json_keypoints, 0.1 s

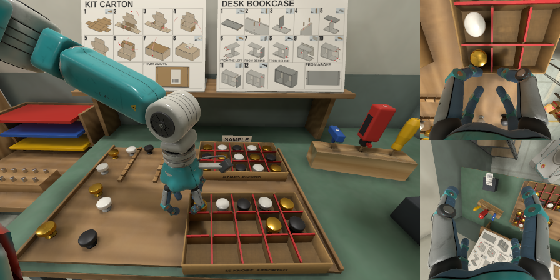R 496 -43 569, 24 -34 -91, 4 94 -34, 126, tips 0 -73 123, 72 0 123, 0 72 123, -72 0 123. L 322 255 76, 1 -1 -100, -13 -99 1, 39, tips 0 26 123, 26 0 123, 0 -26 123, -26 0 123. Base. Head 37 32. Camera 148 54 407, 68 51 -53, 60 -80 0
{"right": {"points": [467.0, -1.8, 677.6, 492.8, -111.5, 593.7, 499.2, 25.6, 543.6], "thumb": [0.0, -72.6, 123.2], "index": [72.4, 0.0, 123.3], "middle": [0.0, 72.4, 123.3], "ring": [-72.4, 0.0, 123.3]}, "left": {"points": [321.6, 255.9, 196.4, 318.3, 225.5, 76.7, 326.1, 283.6, 76.1], "thumb": [0.0, 26.2, 123.0], "index": [25.8, 0.0, 122.9], "middle": [0.0, -25.9, 123.2], "ring": [-25.9, 0.0, 123.2]}, "base": [0.0, 0.0, 0.000], "head": [0.647, 0.560]}

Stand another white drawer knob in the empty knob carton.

{"left": {"points": [297.1, 300.4, 195.4, 293.5, 269.5, 75.7, 301.4, 328.9, 75.1], "thumb": [0.0, 27.1, 123.0], "index": [26.7, 0.0, 122.9], "middle": [0.0, -26.6, 123.2], "ring": [-26.8, 0.0, 123.2]}, "base": [-0.3, 0.0, 0.000]}
